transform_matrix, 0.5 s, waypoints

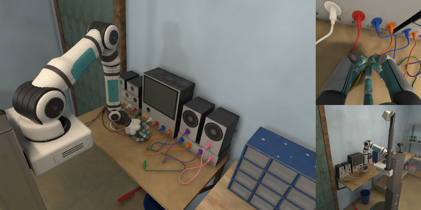R 553 18 33, 58 -36 -73, -69 -69 -21, 15, tips 0 -15 147, 15 -5 146, 9 12 146, -9 13 146, -15 -5 146. Base. Camera -96 -623 853, 63 55 -55, 69 -72 7
matrix: 0.427 -0.693 0.581 0.553 -0.627 -0.690 -0.362 0.018 0.651 -0.210 -0.729 0.033; gripper: 0.015; thumb: 0.000 -0.015 0.147; index: 0.015 -0.005 0.146; middle: 0.009 0.012 0.146; ring: -0.009 0.013 0.146; little: -0.015 -0.005 0.146
base: 0.000 0.000 0.000

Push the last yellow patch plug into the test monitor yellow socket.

matrix: 0.426 -0.695 0.580 0.554 -0.629 -0.688 -0.362 0.018 0.651 -0.210 -0.730 0.017; thumb: 0.000 -0.016 0.147; index: 0.015 -0.004 0.146; middle: 0.009 0.013 0.147; ring: -0.010 0.013 0.147; little: -0.016 -0.005 0.146
